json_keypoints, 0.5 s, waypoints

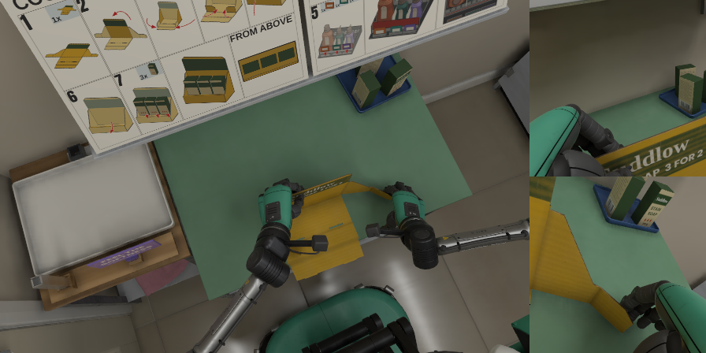R 393 -192 33, 9 10 -99, 81 -59 2, 81, tips 15 -1 124, 21 95 125, 4 95 126, -12 95 121, -28 96 106. L 495 8 163, 12 -54 -83, -97 13 -22, 0, tips 16 -42 123, 22 -53 126, 4 -51 124, -12 -48 122, -28 -50 109. Base. Camera 327 168 1134, 24 -11 -97, -42 -91 0
{"right": {"points": [382.3, -203.6, 151.4, 352.6, -162.3, 31.6, 434.4, -221.6, 33.5], "thumb": [15.1, -1.1, 124.4], "index": [20.7, 95.1, 125.3], "middle": [4.3, 94.9, 125.6], "ring": [-12.2, 94.5, 121.4], "little": [-28.2, 95.9, 106.5]}, "left": {"points": [480.6, 73.1, 262.8, 485.2, 9.8, 160.5, 504.5, 7.1, 165.0], "thumb": [16.3, -42.0, 123.3], "index": [21.5, -53.2, 125.8], "middle": [4.2, -51.4, 124.1], "ring": [-12.3, -48.4, 121.5], "little": [-27.8, -50.1, 109.2]}, "base": [0.0, 0.0, 0.000]}

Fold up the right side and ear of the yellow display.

{"right": {"points": [388.9, -150.7, 147.9, 353.4, -137.0, 23.7, 449.6, -162.1, 33.5], "thumb": [15.2, -1.0, 124.4], "index": [20.4, 93.8, 125.3], "middle": [3.9, 94.1, 125.7], "ring": [-12.1, 95.0, 121.3], "little": [-28.1, 96.3, 107.2]}, "left": {"points": [481.2, 72.5, 254.0, 484.7, 10.0, 151.1, 504.1, 7.4, 155.3], "thumb": [17.0, -75.6, 104.6], "index": [18.5, -27.2, 111.8], "middle": [4.6, -43.8, 120.2], "ring": [-11.0, -41.0, 117.7]}}
